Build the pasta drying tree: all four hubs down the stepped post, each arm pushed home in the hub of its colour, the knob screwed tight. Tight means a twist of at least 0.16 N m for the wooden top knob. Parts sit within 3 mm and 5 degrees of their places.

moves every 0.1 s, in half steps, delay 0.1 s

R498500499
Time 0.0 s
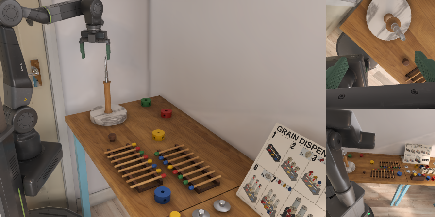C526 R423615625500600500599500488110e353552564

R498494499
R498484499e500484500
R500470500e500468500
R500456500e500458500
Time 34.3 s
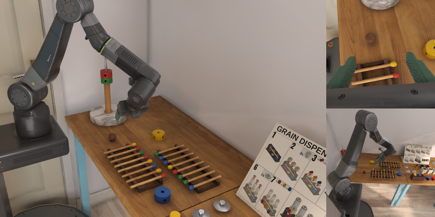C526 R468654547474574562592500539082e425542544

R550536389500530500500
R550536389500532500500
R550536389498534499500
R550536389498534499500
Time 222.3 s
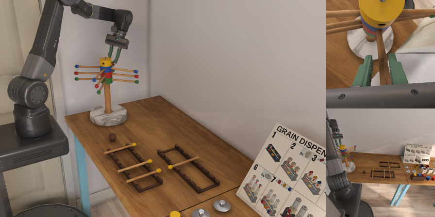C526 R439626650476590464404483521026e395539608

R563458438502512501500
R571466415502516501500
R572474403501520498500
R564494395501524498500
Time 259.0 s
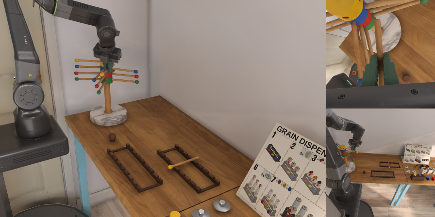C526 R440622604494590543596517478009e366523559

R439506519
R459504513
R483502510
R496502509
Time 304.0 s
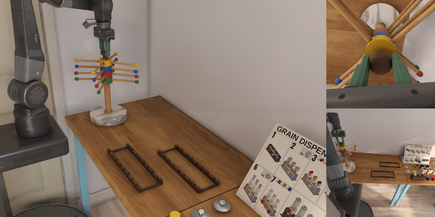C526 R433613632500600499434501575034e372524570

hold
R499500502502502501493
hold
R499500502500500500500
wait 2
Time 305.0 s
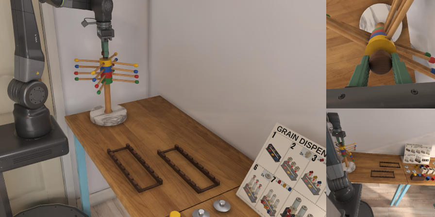C526 R433613632500600500474500597034e372524570

R499500502500620500500
R499500502502620501500
R499500502501620498500
R499500502500620500500
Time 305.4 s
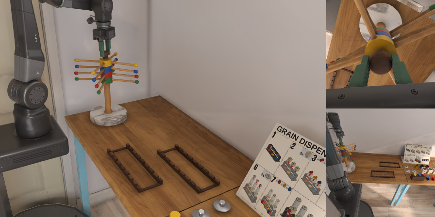C526 R433613632500600500559500581034e372524570

R499500502503620499500
R499500502503620499500
R499500502501618498500
R499500502501618498500
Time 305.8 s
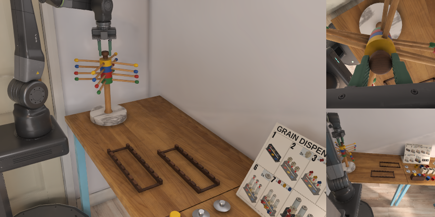C526 R433613632500600500600500506034e372524570

R499500502501620498500
R499500502501620498500
R499500502501620498500
R499500502501620498500
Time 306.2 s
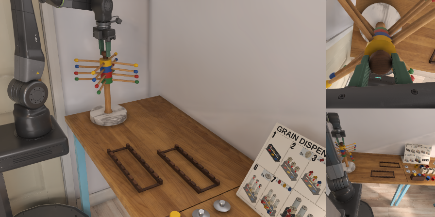C526 R433613632500600500568500426034e372524570

R499500502501618498500
R499500502500618500500
R499500502500620500500
R499500502500620500500
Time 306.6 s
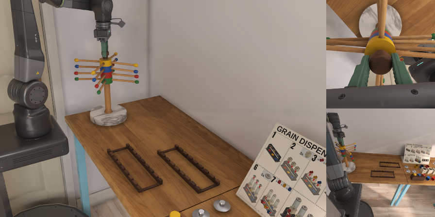C526 R433613632500600500486500401034e372524570

R499500502500620500500
R499500502501620498500
R499500502501618498500
R499500502500618500500
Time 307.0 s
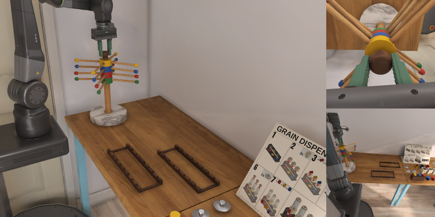C526 R433613632500600499414500449034e372524570

R499500502500620500500
R499500502501612498500
R499500502501570498500
R499500502500526500500
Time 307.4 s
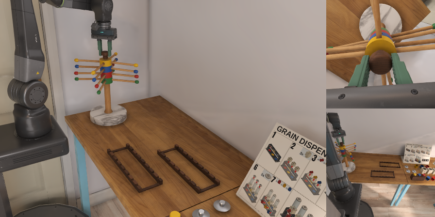C526 R433613632500600499404500527034e372524570

hold
hold
R500500500
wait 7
R500500500500500500512
hold
hold
hold
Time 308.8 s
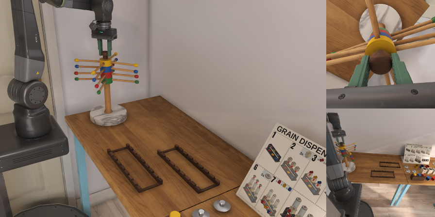C526 R433613632500600499405500532034e372524570

hold
hold
hold
hold
R498498499501452498500
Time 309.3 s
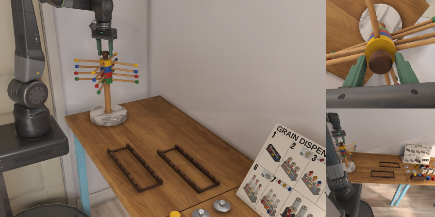C526 R434613632500600499405500532046e372524570

R498500499503402499500
R498500499500382500500
R500500500499382502500
R500500500499382502500
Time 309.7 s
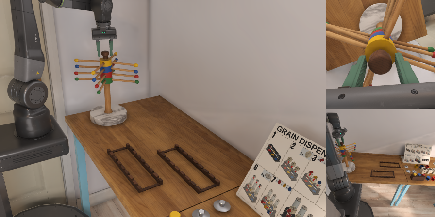C526 R433613632500600499407500464046e372524570

R501500498500382500500
R499498497500382500500
R498498499500382500500
R500500500500382500500
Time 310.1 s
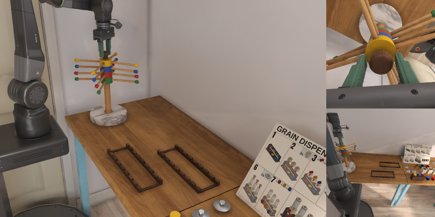C526 R433613632500600499468500405046e372524570

R501500498500382500500
R499500497500382500500
R498498499500382500500
R500498500499382502500
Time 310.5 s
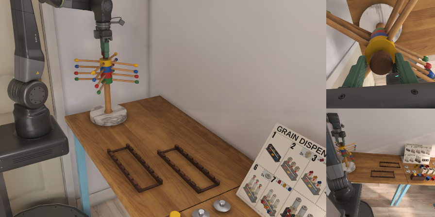C526 R433613632501600500553500415046e372524570

R500500500499382502500
R501500498500382500500
R499500497500380500500
R498500499500380500500
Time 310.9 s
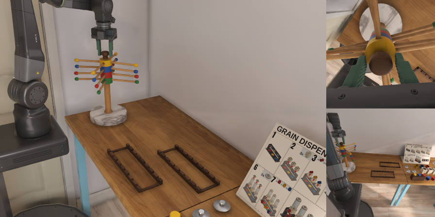C526 R433613632500600500599500487046e372524570

R500500500500382500500
R500498500500382500500
R499498497500382500500
R499500497500382500500
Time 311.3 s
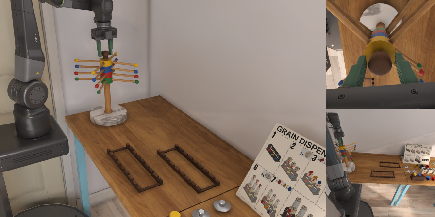C526 R433613632500600500572500569046e372524570

R499500497500382500500
R500500500500382500500
R500498500500382500500
R500498500500382500500
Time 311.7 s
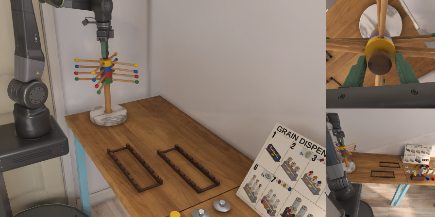C526 R433613632500600500493500600046e372524570

R498500499500390500500
R499500497500430500500
hold
hold
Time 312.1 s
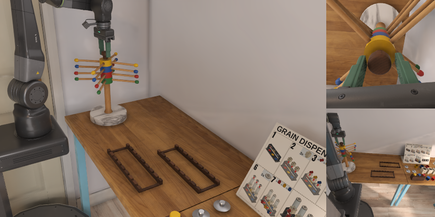C526 R433613632500600499434501575046e372524570

hold
R500500500500500500481
hold
hold
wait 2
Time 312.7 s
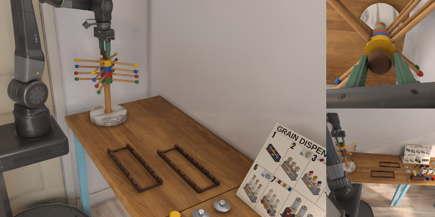C526 R434613632500600499434501575035e372524570

hold
hold
hold
R497498501502550501500
R497498501502598501500
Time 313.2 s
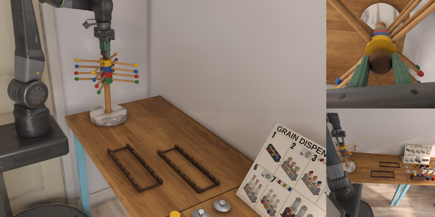C526 R434613632500600499438501578034e372524570

R497498501500616500500
R497498501500620500500
R497498501503620499500
R497498501501620498500
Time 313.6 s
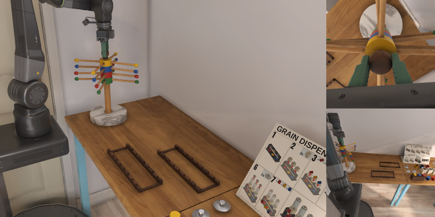C526 R434613632500600499519500598034e372524570

R497498501500620500500
R497498501502620501500
R497498503502620501500
R498498504501620498500
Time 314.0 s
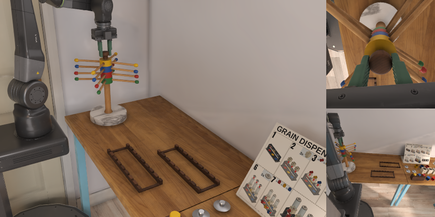C526 R434613631500600499588500548034e372524570

R498498504501620498500
R499498502503620499500
R499498502503620499500
R498498504501620498500
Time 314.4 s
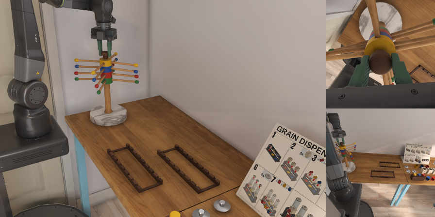C526 R433613631500600500593500462034e372524570

R499498502501620498500
R499498502501620498500
R499498502501620498500
R499498502500618500500
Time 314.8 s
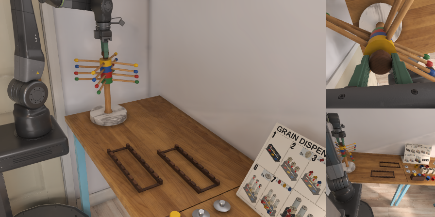C526 R433613632500600500529500404034e372524570

R499498502500618500500
R499498502500620500500
R500498500500620500500
R500498500500618500500
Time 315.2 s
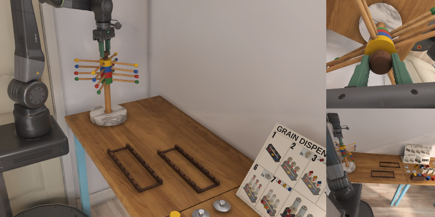C526 R433613632500600500444500417034e372524570

R500498500500618500500
R500498500500618500500
R500498500500620500500
R500498500500612500500
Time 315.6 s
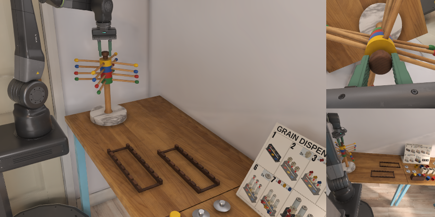C526 R433613632500600500400500490034e372524570

R498498499500570500500
hold
hold
R498498499500500500500
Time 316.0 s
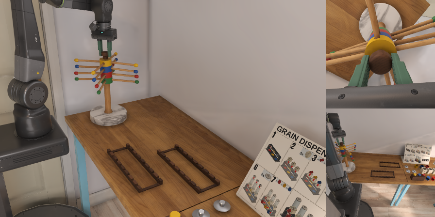C526 R433613632500600500405500532034e372524570

R498498499500500500512
hold
hold
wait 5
R500500500500452500500
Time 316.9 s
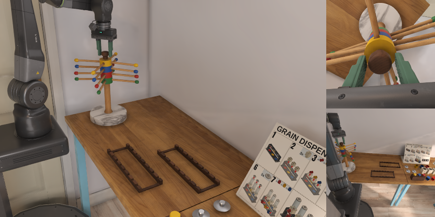C526 R433613632500600500405500532046e372524570

R500500500500402500500
R500500500500382500500
R499500497500382500500
R499500497500382500500
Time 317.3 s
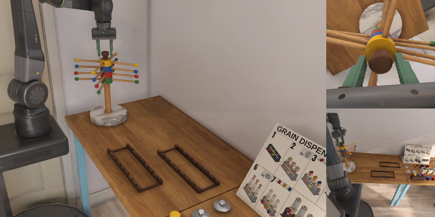C526 R433613632500600500403500475046e372524570

R499498497500382500500
R500498500500382500500
R500500500500382500500
R500500500500382500500
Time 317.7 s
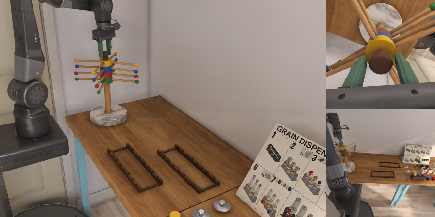C526 R433613632500600500458500409046e372524570

R499500497500382500500
R499498497500382500500
R499498497498382499500
R500500500498382499500
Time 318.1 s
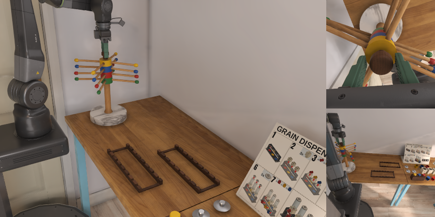C526 R433613632500600500543500410046e372524570

R500500500499382502500
R500500500499382502500
R501500498500382500500
R499498497500380500500
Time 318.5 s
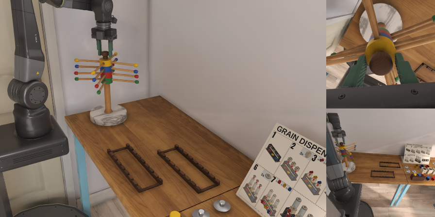C526 R433613632500600500597500476046e372524570

R498498499500380500500
R498500499500382500500
R500500500500382500500
R501498498500382500500
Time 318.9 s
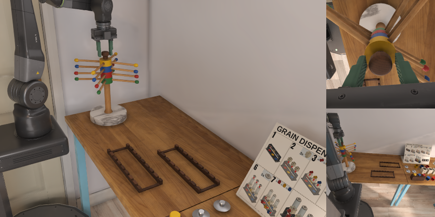C526 R433613632500600500580500561046e372524570

R501498498500382500500
R499500497500382500500
R498500499500382500500
R498500499500382500500
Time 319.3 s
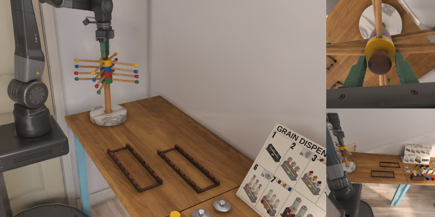C526 R433613632500600500503500600046e372524570

R500500500500390500500
R501500498500430500500
hold
hold
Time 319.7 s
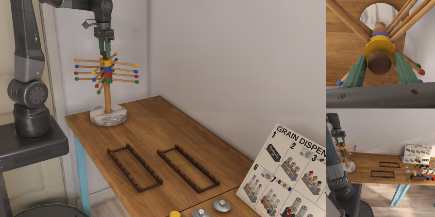C526 R433613632500600500435501576046e372524570

R498498499
hold
hold
R500498500
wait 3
R500500500500500500481
hold
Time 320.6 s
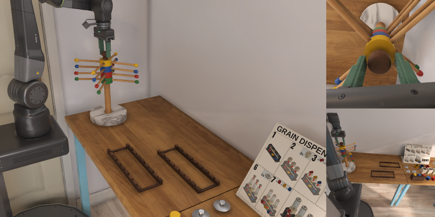C526 R433613632500600500435501576046e372524570

hold
hold
hold
hold
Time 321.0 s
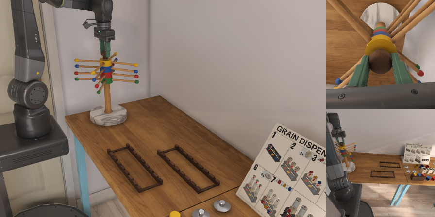C526 R434613632500600500435500576034e372524570

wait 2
R497498501500548500500
R497498501500598500500
R497498501500618500500
R497498503500618500500
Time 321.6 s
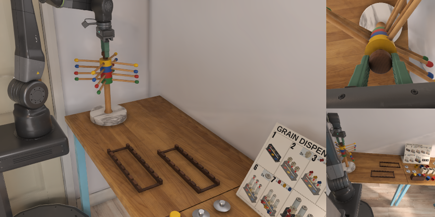C526 R434613632500600500464501593034e372524570

R497498503500618500500
R497500503502620501500
R497500501503620499500
R497500503501620498500
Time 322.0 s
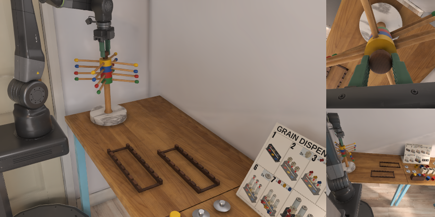C526 R434613632500600499549500587034e372524570

R497500503500620500500
R498500504503620499500
R498500504503620499500
R498500504503620499500
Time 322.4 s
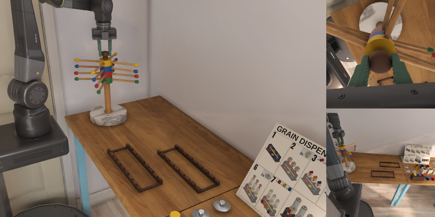C526 R433613631500600499599500517034e372524570

R500500504501620498500
R500500504501620498500
R500500504501618498500
R500500504501618498500
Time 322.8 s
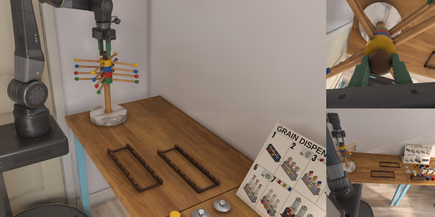C526 R433613631500600499575500434034e372524570

R500500504501620498500
R500498504501620498500
R501498503501620498500
R501498503500620500500
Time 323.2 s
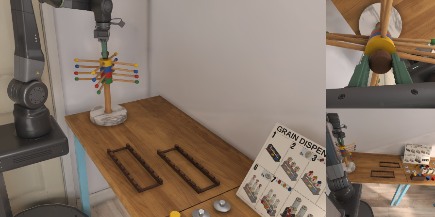C526 R433613632500600500497500400034e372524570

R501498503500620500500
R501498503500620500500
R499498502500620500500
R499498502501620498500
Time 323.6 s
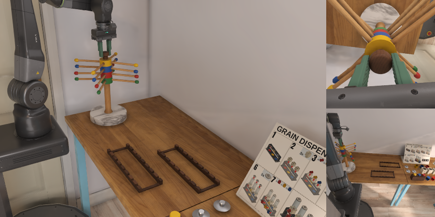C526 R433613632500600500421500439034e372524570

R500498500501618498500
R500498500500610500500
R498498499500570500500
R497498501501526498500
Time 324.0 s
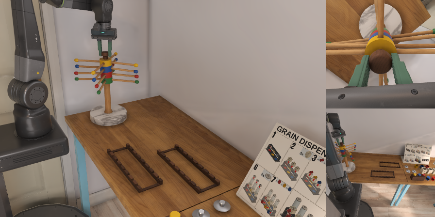C526 R434613632500600499402500521034e372524570

hold
hold
R498500499500500500500
hold
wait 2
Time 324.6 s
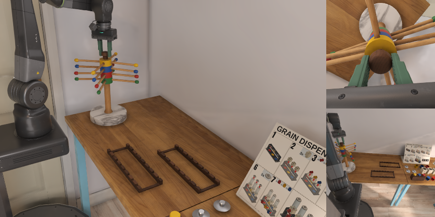C526 R434613632500600500405500532034e372524570

hold
hold
hold
hold
R498500499500500500512
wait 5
R501498498
hold
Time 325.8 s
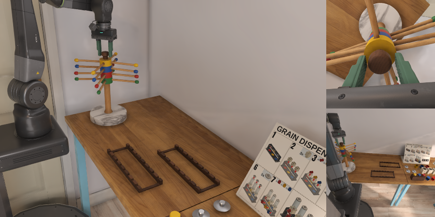C526 R433614632500600500405500532046e372524570

hold
R498500499500492500500
R498500499500452500500
R498498499500410500500
R500498500500390500500
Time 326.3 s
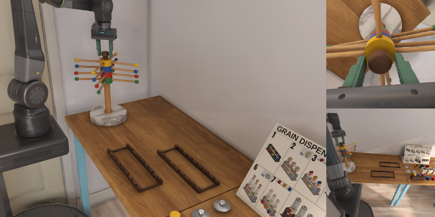C526 R433614632500600500400500508046e372524570

R500500500500386500500
R500500500500386500500
R498498499500386500500
R498498499500386500500
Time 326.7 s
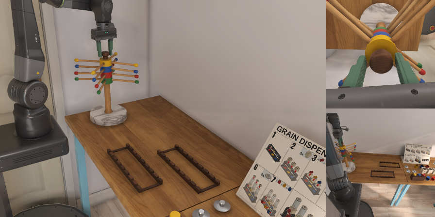C526 R433613632500600500428500431046e372524570

R499500497500386500500
R501500498499388502500
R501500498499388502500
R500500500500386500500
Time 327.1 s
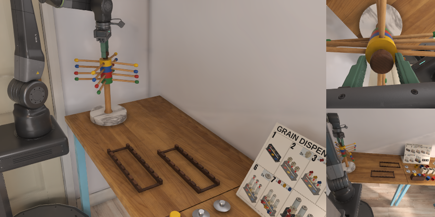C526 R433613632500600500504500400046e372524570

R498500499500386500500
R498498499500386500500
R501498498500394500500
R501500498500434500500
